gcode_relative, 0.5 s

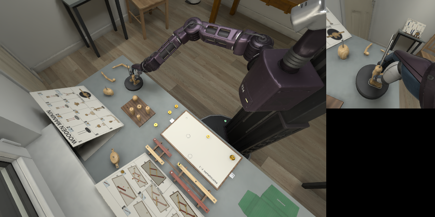R 657 -281 805, 35 18 -92, 63 -77 9, 13, tips 12 24 105, 21 50 106, 5 49 104, -8 35 51, -18 34 45. Base. Camera 480 363 1606, 0 -46 -89, -100 3 -2

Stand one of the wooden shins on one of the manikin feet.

G91 G1 X0.1 Y-0.1 Z-1.2 A0.0 B0.0 C0.0 S0.2
M100 (thumb) -0.2 -2.6 0.7
M100 (index) 0.7 2.7 1.2
